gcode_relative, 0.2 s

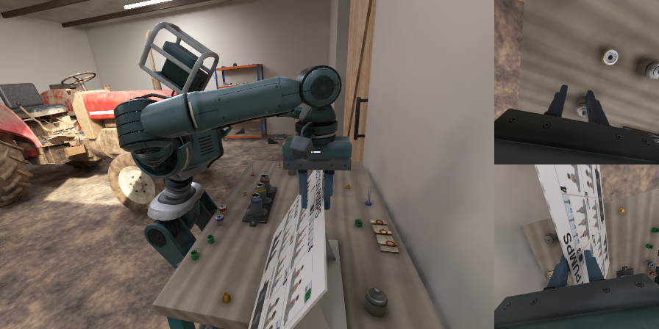R 505 -407 257, 1 0 -100, -100 2 -1, 30. L 466 344 87, 0 0 -100, 7 -100 1, 35. Base. Camera 499 -822 495, -26 90 -35, 96 25 -9

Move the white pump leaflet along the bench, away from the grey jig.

T1 G91 G1 X11.7 Y0.3 Z-5.8 A0.0 B0.0 C0.0 S29.4
